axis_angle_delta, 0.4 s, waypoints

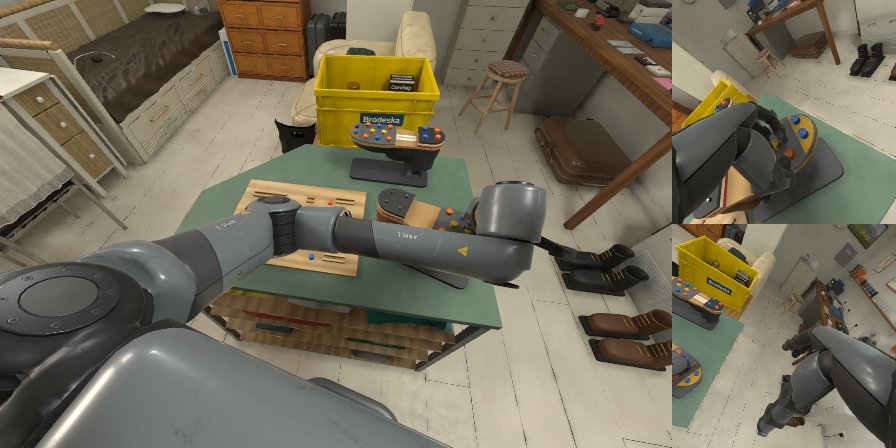R 505 -335 1281, 0 0 -100, 100 0 0, 96, tips 17 -13 122, 29 106 123, 6 107 125, -18 107 121. L 510 -138 912, 0 0 -100, -99 13 0, 8, tips 17 -29 108, 25 -64 109, 6 -44 75, -13 -40 66. Base. Head 21 53. Camera 120 27 1367, 57 22 -79, 36 -93 0

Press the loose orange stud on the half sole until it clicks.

right position: 0.1 0.0 0.1
left position: 0.0 0.0 -0.1; gripper: 0.2; thumb: 0.0 -0.4 0.0; index: 0.0 0.5 0.0; middle: 0.0 0.0 0.0; ring: 0.0 0.0 0.0
base: 0.0 0.0 0.0
